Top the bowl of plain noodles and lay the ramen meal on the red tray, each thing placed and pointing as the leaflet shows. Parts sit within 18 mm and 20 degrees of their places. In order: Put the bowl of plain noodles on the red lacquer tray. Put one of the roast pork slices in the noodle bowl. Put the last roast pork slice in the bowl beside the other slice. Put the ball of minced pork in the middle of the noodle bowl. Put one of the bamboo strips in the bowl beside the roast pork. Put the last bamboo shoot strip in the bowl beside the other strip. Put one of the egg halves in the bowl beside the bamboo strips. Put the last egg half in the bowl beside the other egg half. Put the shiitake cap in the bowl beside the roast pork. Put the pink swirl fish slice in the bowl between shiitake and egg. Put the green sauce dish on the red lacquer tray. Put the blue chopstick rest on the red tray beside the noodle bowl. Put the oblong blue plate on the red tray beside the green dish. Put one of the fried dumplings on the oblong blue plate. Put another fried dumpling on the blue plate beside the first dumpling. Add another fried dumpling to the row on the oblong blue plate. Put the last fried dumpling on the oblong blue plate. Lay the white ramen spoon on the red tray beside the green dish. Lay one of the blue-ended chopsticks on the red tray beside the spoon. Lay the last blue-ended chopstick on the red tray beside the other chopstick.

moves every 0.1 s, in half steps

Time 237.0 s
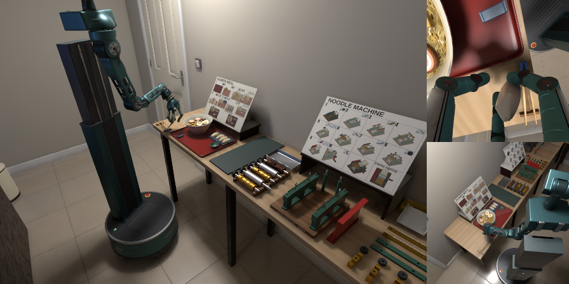C530 R424688655500600500403500523031t500477650i521512650m479512651e375632602

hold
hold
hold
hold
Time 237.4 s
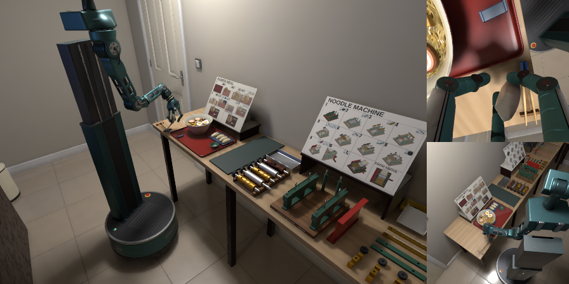C530 R425688655500600500403500523030t500478650i521512651m479512651e375632602

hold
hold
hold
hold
